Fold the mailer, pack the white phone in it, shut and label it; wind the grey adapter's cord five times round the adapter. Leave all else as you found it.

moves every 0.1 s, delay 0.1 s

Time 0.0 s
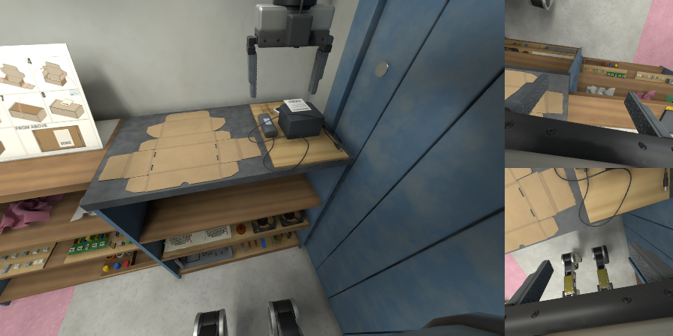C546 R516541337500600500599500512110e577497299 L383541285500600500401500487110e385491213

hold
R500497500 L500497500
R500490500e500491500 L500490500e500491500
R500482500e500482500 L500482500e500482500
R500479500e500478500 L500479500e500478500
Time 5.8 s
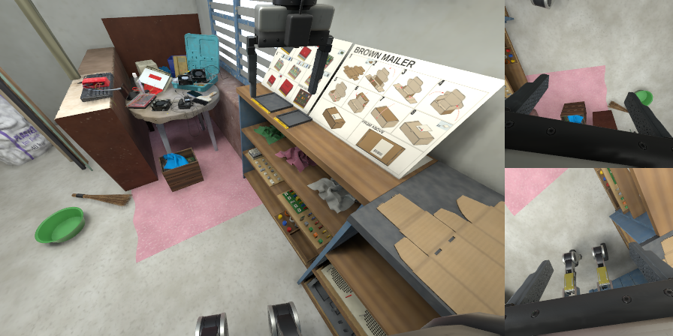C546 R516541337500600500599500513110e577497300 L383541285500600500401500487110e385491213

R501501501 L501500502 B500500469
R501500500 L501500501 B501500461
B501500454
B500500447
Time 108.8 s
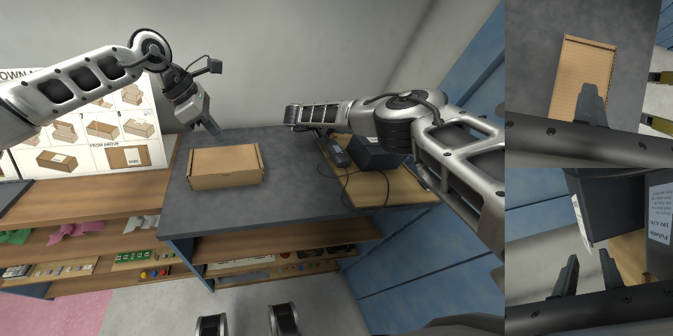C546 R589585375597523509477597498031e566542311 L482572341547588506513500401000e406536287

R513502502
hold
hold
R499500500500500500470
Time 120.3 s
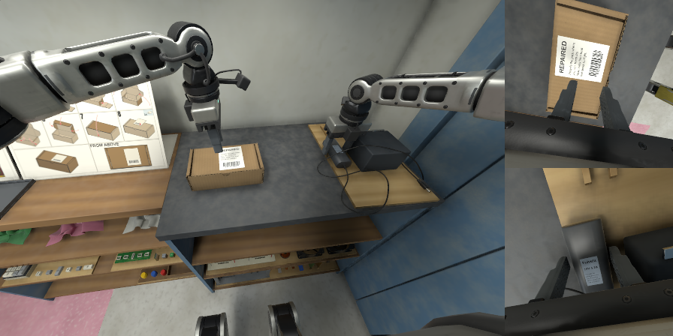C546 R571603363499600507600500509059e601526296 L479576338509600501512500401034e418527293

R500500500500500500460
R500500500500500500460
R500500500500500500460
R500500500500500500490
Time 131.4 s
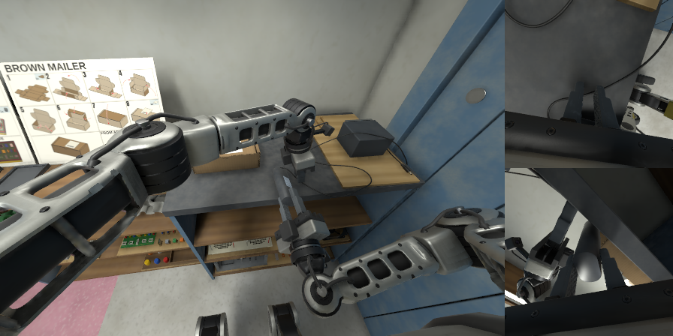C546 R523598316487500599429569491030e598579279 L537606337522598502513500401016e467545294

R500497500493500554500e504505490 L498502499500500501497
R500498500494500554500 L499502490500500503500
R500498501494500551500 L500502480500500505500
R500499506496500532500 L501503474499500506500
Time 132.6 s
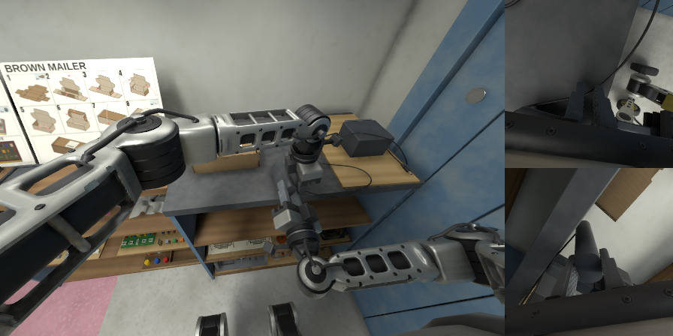C546 R524597323491503600436423496033e600583272 L536606328511599504513503401014e465543295

R496497506497497555500e503502492
R496496506497497556500e503503492
R496496505497497556500e503503492
R498496505496498555500e502503492
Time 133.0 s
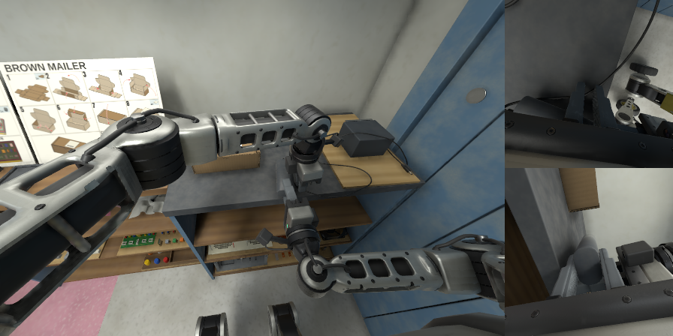C546 R523597324489502599514401504030e601585267 L537606327512599503513502401013e465543295

R499496503496499555500e501503491
R499497503496499555500e501503491
R498498502496499551500 L503502495
R497502502496497532500
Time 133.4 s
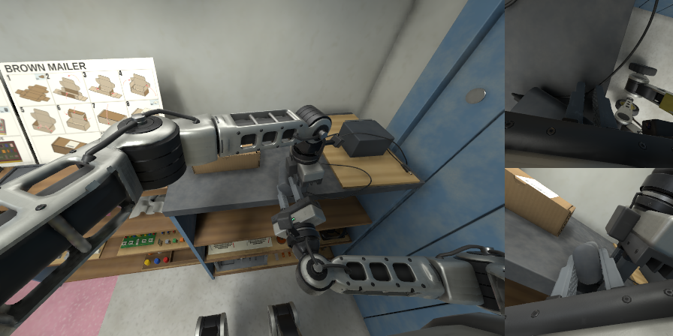C546 R524596324490498599575434507030e600587264 L537606327512599503513502401013e465543295

R496505502496496512500
hold
R496507502
R496507501495496505500
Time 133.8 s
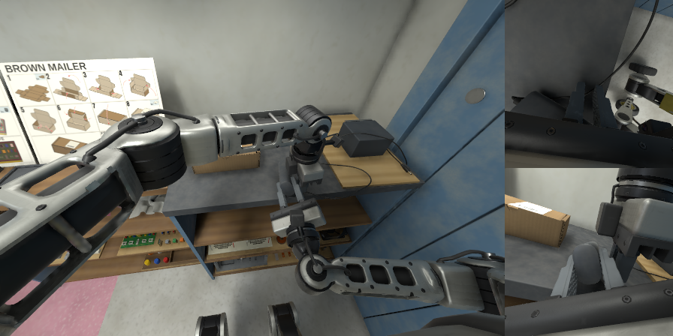C546 R523595324489497599586449507030e600588262 L537606327512599503513502401013e466543295

R498507497493497521500
R499508492491498538500e502503491
R498509488490497547500e502503489
R498507487490497549500e502503487
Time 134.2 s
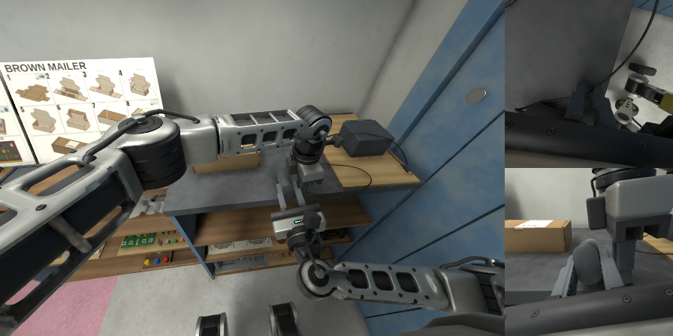C546 R523596321489498599599495511030e601589259 L537606327512599503513501401013e466543295

R498506487491498549500e502503485
R498505488492497549500e502503486
R499503492492498549500e502502489
R499501497492498549500e501501492
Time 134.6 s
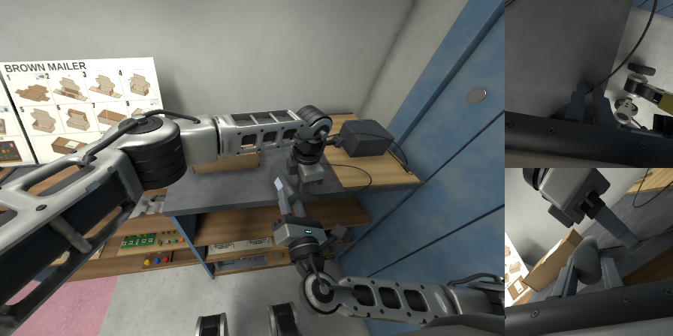C546 R524597316488500599576564509030e601590253 L537606327512599502513501401012e466543295

R498500500494498549500
R497500500496499546500
R496506501498498530500
R495512501
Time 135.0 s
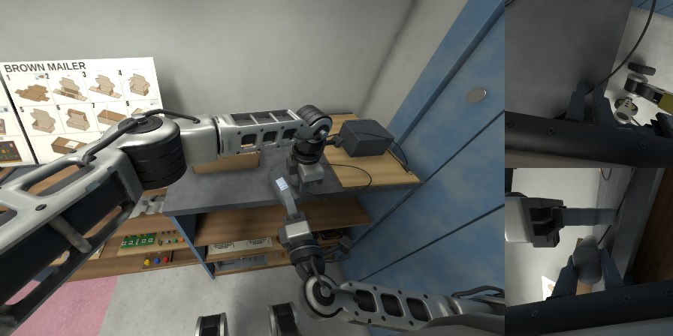C546 R524599316490501600529596502030e600592249 L537606327512599502513501401012e466543295

R496509501
R497502501501497501540
R497500501500497500540
R498500501500498500534e502497505
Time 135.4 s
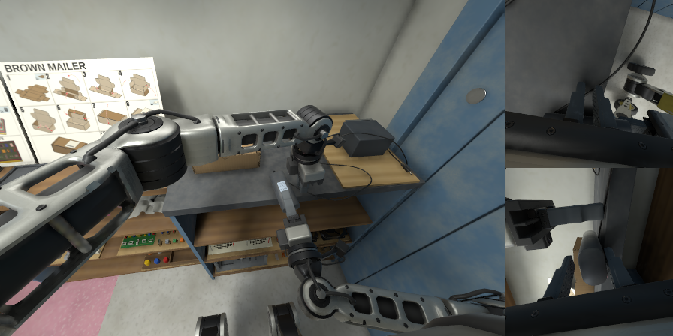C546 R523601316488500599524597503071e600592248 L537606326512599502513501401013e466543295

hold
R500501500500500496500
R501501500502500477500
R501501500505500458500
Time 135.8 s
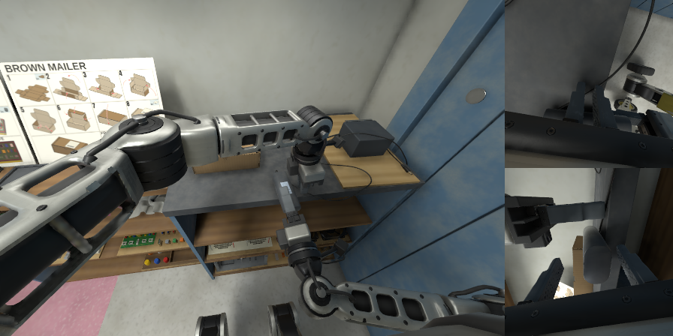C546 R523602316488500599530595504078e600592249 L537606326512599502513500401013e466543295

R501502500507500449500e502497509
R501502500507500447500
R501501500507500446500
R501501500507500447500e501497508
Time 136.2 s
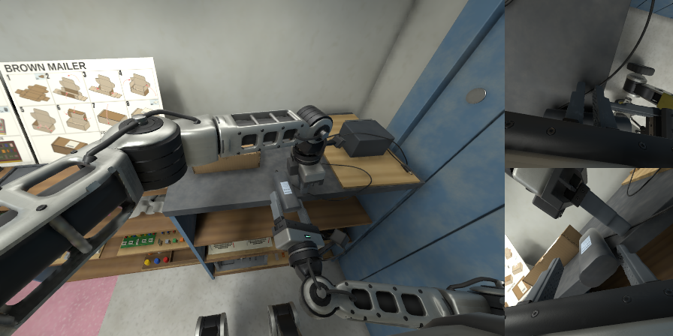C546 R523602316487500599592537512078e601591253 L537606326512599502513500401013e466543295

R501501500507500447500
R500500500507500447500
R500500500507500447500e500498508
R500500500507501447500
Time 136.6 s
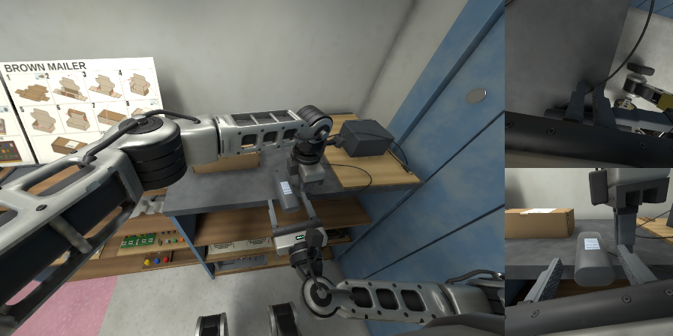C546 R524602316487500599590459512078e602589256 L537606326512599502513500401013e466543295

R500500501507501447500e499497509
R500500500507500447500
R500500500507500446500
R500500500507500446500e499498508
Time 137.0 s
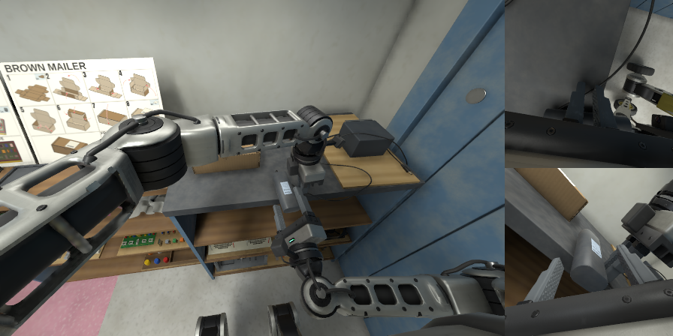C546 R524602316487500599532405504078e601588259 L537606326512599502513500401013e466543295

R500500500507500447500
R500500501507500447500e499497509
R500500501507501447500
R500501500507501447500
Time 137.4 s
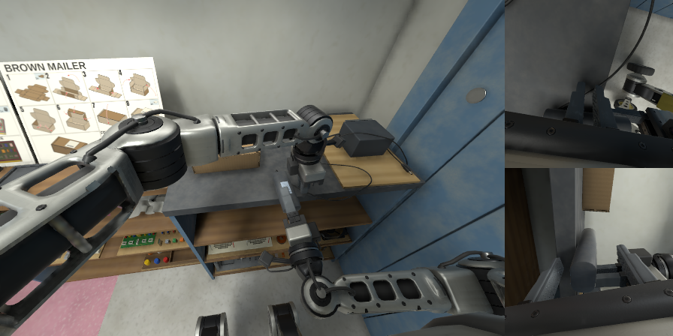C546 R523602316487500599454411494078e601587263 L537606326512599502513500401013e466543295

R500500500507500447500e499496509
R500500500507500447500
R500500500507500447500
R500500500506500451500e499496509
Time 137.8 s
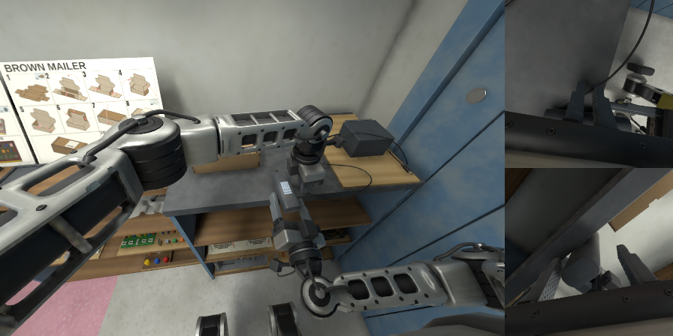C546 R523602316487500599405473488078e601586266 L537606326512599502513500401013e466543295

R501500500504500469500
hold
hold
R500500501500500500500
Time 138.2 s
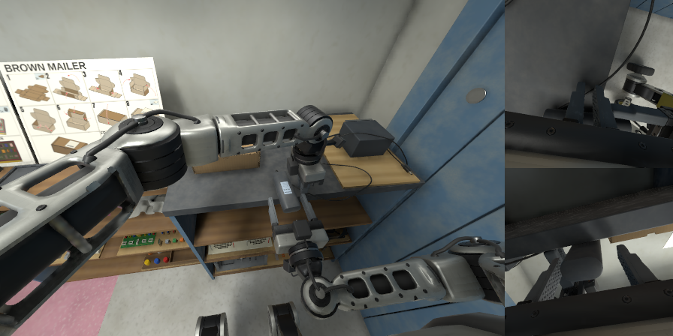C546 R524602316487500599401501487078e600585268 L537606326512599502513500401013e466543295

hold
R500500500
R500500500500500497500
R501500499503500480500 L500498499499500502500
R502500499505500461500 L500495499499500503500
R503501498506499452500e501494508 L501496499
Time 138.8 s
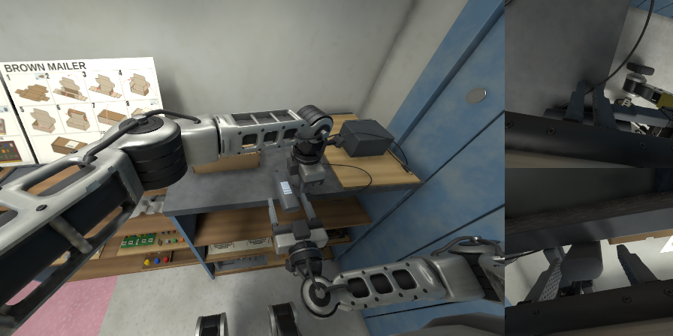C546 R524602316487500599403522487078e601584269 L537606326510599501513500401013e467543294

R502501498507499450500 L500498500500500500523
R502501499507499450500
R502500499507499450500
R501500499507500451500e499494509 L500504500
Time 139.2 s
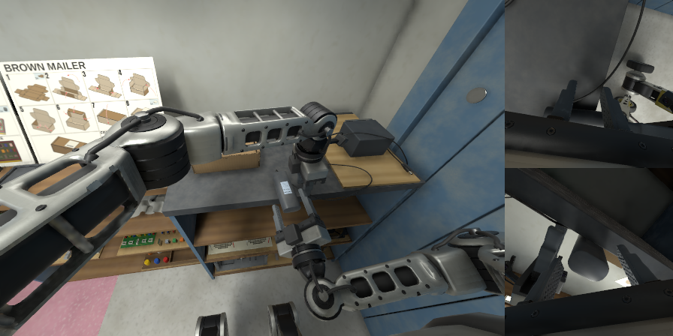C546 R525602315486500599437577491078e601582271 L537605326510600501513500401036e467542294

R500501499507500454500 L500507500
R500500500505500471500 L500506500
R500500500502500490460 L500502500500500500479
R500500500500500499460
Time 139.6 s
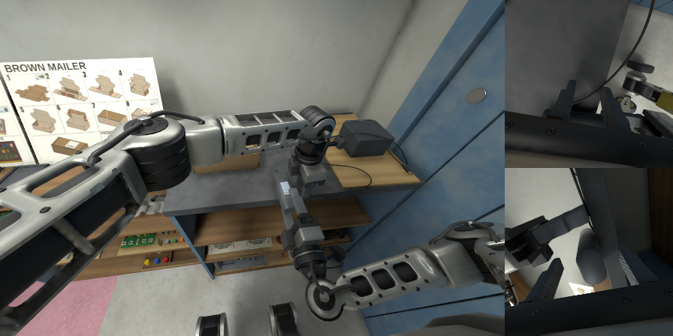C546 R525603315486500599495600500078e600581274 L538607326510599501513500401035e468543294

R500500500499500500460
R500500500500500500462
hold
hold
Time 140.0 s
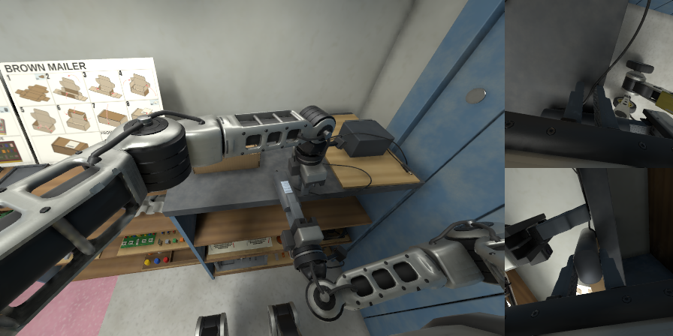C546 R525603315486500599495600500030e600581274 L538607326510599501512499401015e467543294

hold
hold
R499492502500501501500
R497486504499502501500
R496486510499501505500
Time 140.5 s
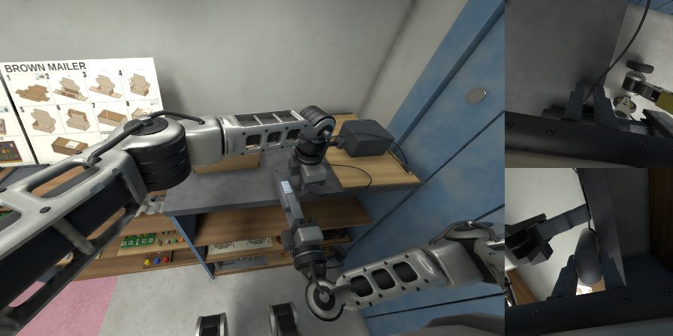C546 R525601316487500599495600499030e600581275 L538606326510599501512499401015e467543294

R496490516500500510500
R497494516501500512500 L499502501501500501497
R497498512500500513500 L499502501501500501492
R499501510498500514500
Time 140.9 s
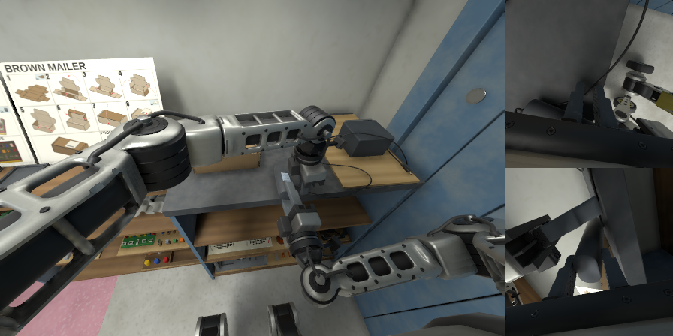C546 R523597321488500599481598498038e599580276 L538607326510600501512500401006e468543294

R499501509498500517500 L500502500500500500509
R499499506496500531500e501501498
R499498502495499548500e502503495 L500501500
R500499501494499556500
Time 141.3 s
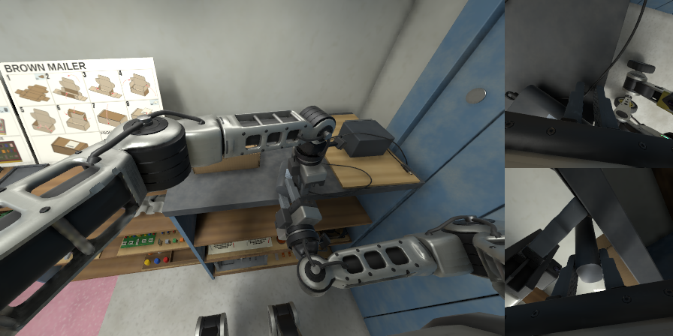C546 R523598324488501599453588493030e599580276 L537607326510600501512500401015e467543294

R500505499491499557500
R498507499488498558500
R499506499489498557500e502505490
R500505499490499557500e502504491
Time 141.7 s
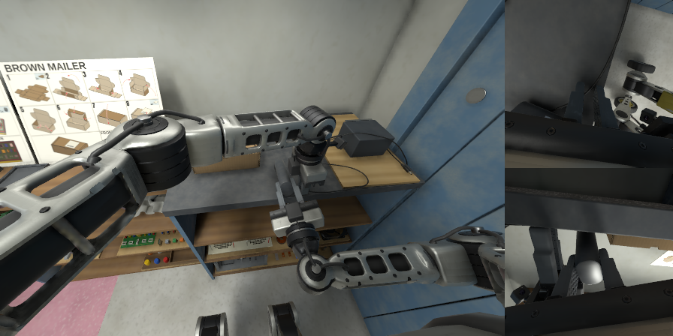C546 R523596325488498599403521489030e600583271 L537606326510600501512500401015e467543294

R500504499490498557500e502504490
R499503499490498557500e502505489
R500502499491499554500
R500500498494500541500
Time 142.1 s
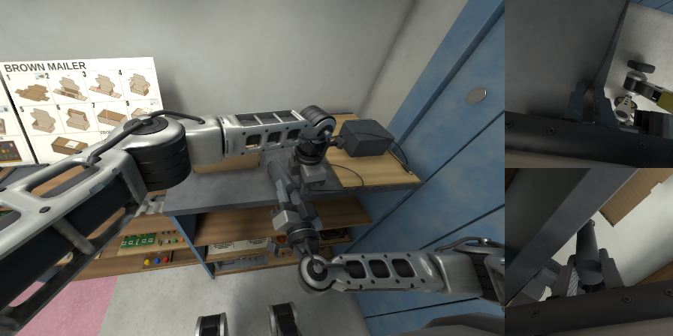C546 R523597324487500599428431491030e601586265 L537606326510600501512500401015e467543294

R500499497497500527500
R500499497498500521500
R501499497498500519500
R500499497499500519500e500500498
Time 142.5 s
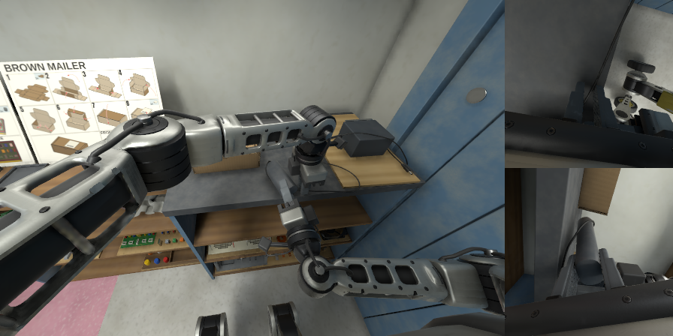C546 R523597323487501599463407496030e601587262 L537606326510600501512500401015e468543294

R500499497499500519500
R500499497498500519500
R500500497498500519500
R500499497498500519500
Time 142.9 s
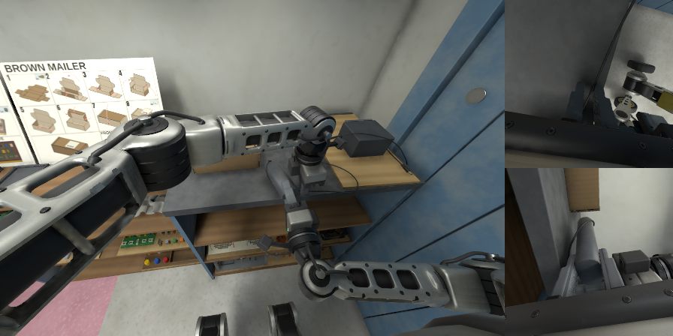C546 R523598322487500599491400499030e601588261 L537607326510600501512500401015e468543294

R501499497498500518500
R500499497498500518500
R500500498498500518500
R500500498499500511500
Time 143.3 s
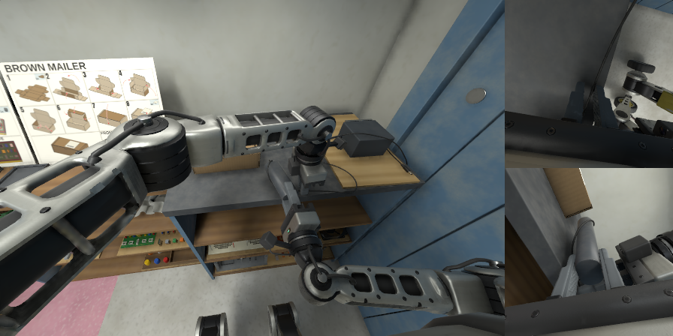C546 R523598320487500599519402503030e601589258 L537607326510600501512500401015e468543294

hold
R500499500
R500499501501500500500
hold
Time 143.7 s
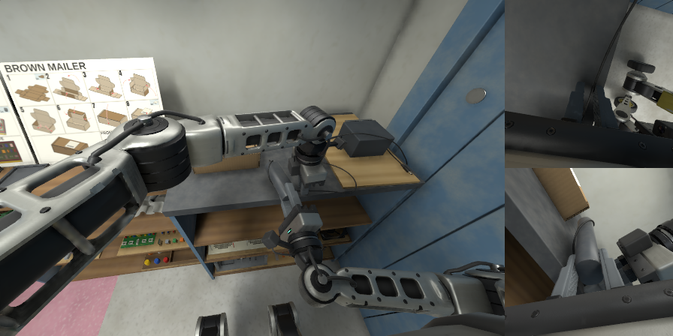C546 R523598320487500599525403503030e601589258 L537607326510600501512500401015e468543294

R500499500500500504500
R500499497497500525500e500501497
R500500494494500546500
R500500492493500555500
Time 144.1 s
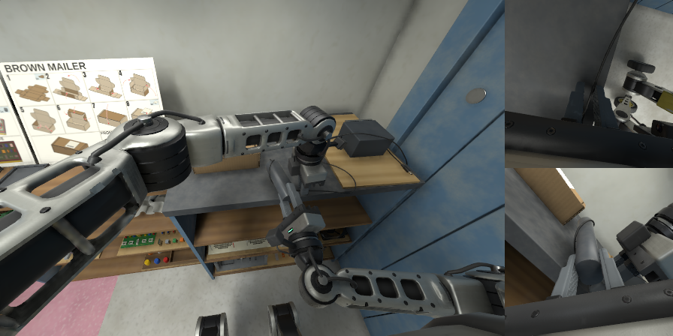C546 R523597319487500599549413506030e601589257 L537607326510600501512500401015e468543294

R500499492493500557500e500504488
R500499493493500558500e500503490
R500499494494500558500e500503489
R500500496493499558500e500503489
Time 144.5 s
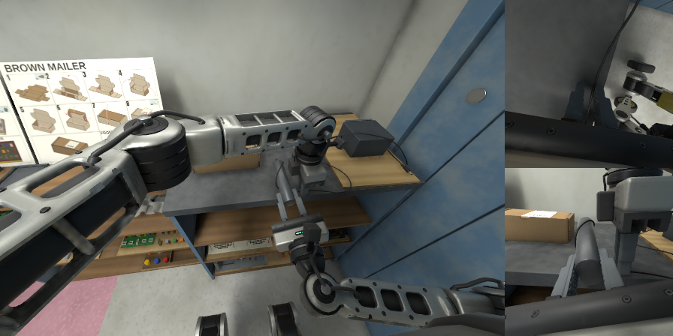C546 R523597316488500599599492512030e601591251 L537607326510600501512500401015e468543294

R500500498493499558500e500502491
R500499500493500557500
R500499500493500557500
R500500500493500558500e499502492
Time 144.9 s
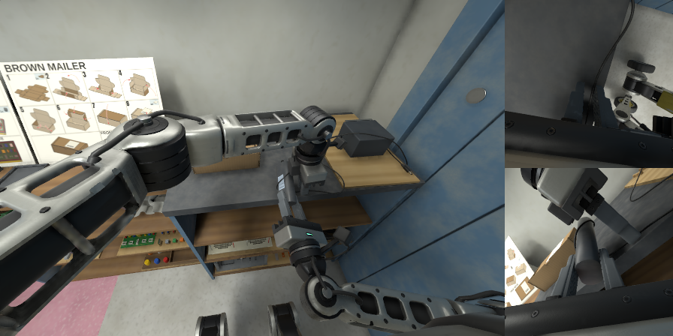C546 R523597315487500599569572508030e601592246 L537607326510600501512500401015e468543294

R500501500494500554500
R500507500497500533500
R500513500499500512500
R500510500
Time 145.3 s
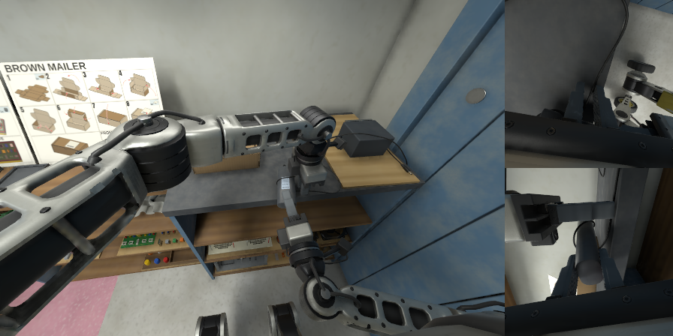C546 R523601315487500599524597503030e600593244 L537607326510600501512500401015e468543294

R500504500500500500540
R500501500500500500540
R500500500500500500537
hold
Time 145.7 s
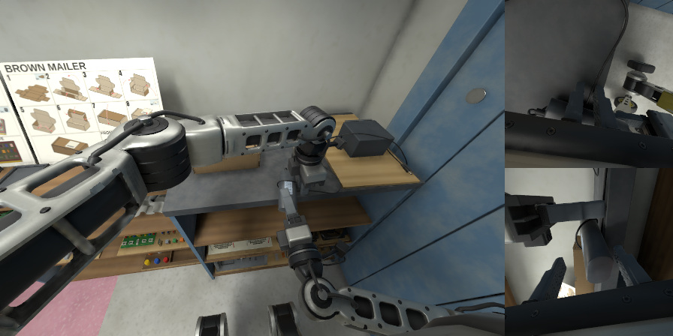C546 R523602315487500599524597503074e600593244 L537607326510600501512500401015e468543294

hold
hold
R501501500501500496500
R501501500503500477500
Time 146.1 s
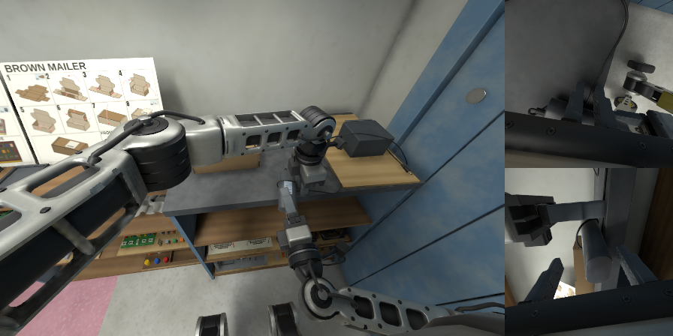C546 R523602315487500599524597503078e599593244 L537607326510600501512500401015e468543294

R501501500505500458500e502498508
R500501500506500449500
R501501501507500447500
R501501500507500447500e502497508
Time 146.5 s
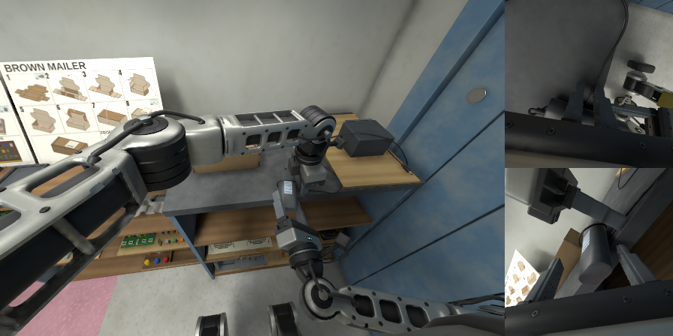C546 R523602315487500599582556510078e600592246 L537606326510600501512500401015e468543294

R501501500507500447500
R500501501507500446500
R500500501507500446500e501498508
R500500500507500447500
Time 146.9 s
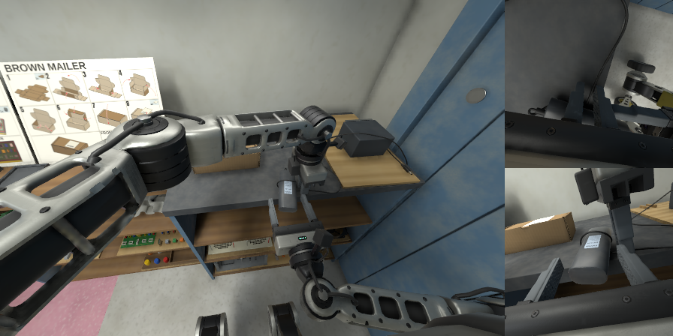C546 R524602316487500599598488513078e601592249 L537606326510600501512500401015e468543294

R500500500507500447500
R500500500507500447500e500497508
R500500500507500447500
R500500500507500447500
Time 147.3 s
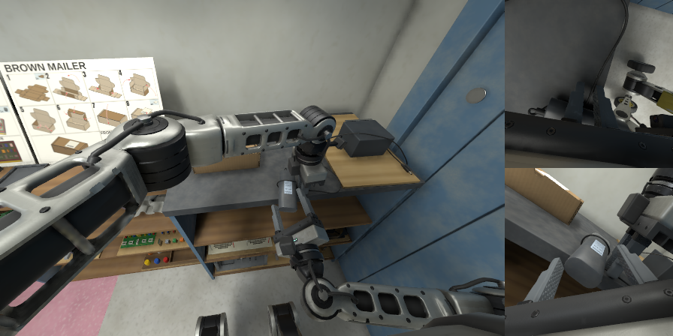C546 R524602315487500599551414507078e602590253 L537607326510600501512500401015e467543294

R500500500507501447500e500498508
R500500500507500447500
R500500500507500447500
R500500500507500447500
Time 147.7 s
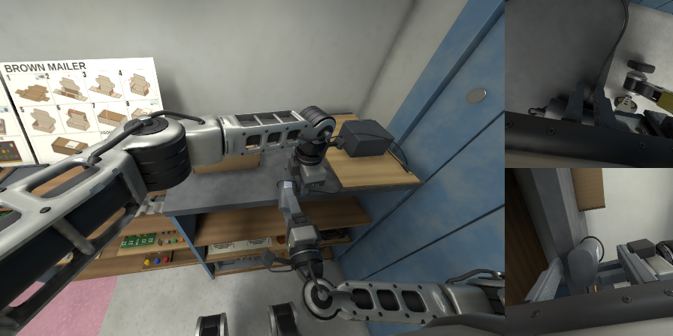C546 R524602315487500599473404497078e602589256 L537607326510600501512500401015e468543294

R500500500507500447500e499498509
R500500501507500447500
R500500501507500447500
R500500500507500446500e499497508
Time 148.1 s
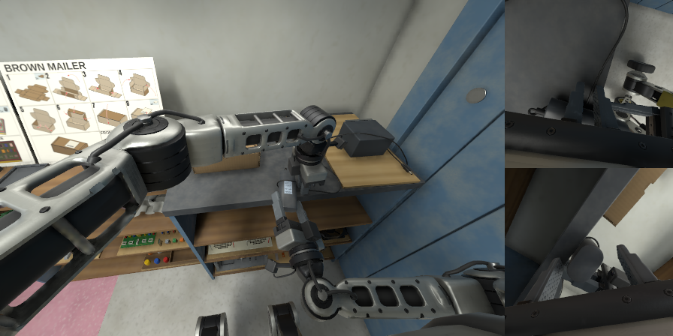C546 R524602316487500599412453489078e602588259 L537606326510600501512500401015e468543294

R500500500507500450500
R500500500504500469500
hold
hold
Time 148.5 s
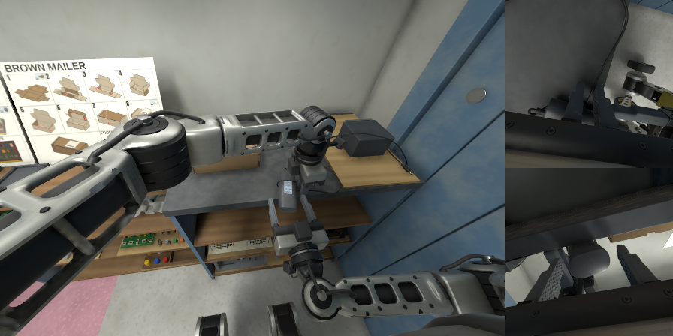C546 R524602315487500599401500487078e601587261 L537607326510600501512500401015e468543294

hold
R500500501503504479500
R501500502504508458500e487507507
R501500502503509451500
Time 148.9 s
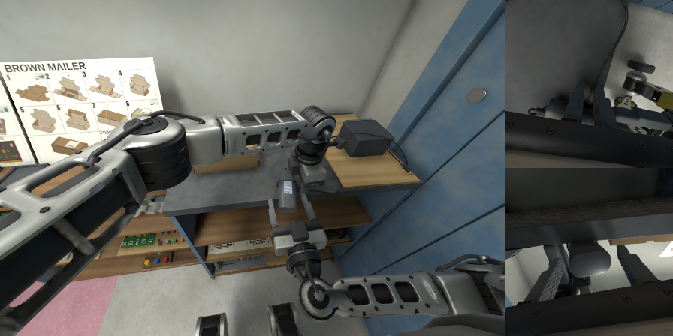C546 R524602316493500600405530493078e599589262 L537607326510600501512500401015e467543294

R501500502502509450500
R501500502500509450500e484507509
R501500502498508450500
R500501501497505449500
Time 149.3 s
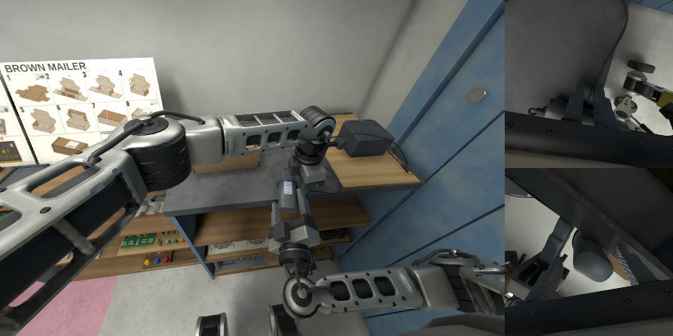C546 R524602317506500600452587503078e592592266 L538607326510600501512500401015e468543294

R500500501497502453500
R500500500498500471500
R500500500499500490460
R500500500499500499460
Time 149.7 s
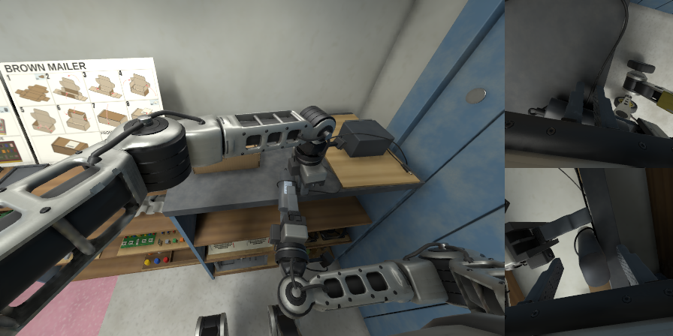C546 R524602317508500600495600501077e591592268 L537607326510600501512500401015e468543294

R500500500500500501460
R500500500500500500460
R500500500500500500463
hold
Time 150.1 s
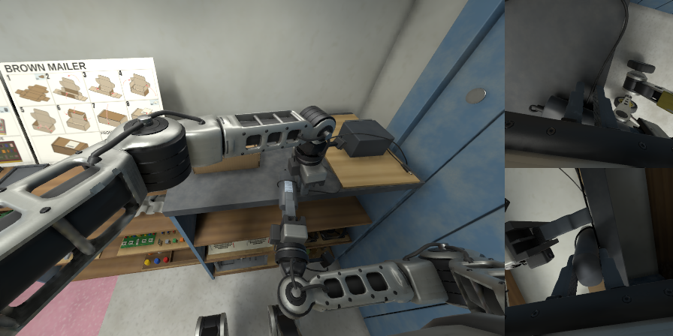C546 R524602317508500600495600500030e591592268 L537607326510600501512500401015e468543294

R500500500500499500500
R499497501500494500500
R498494501500489500500e517485506
R498491501500487500500
R498491502500487504500
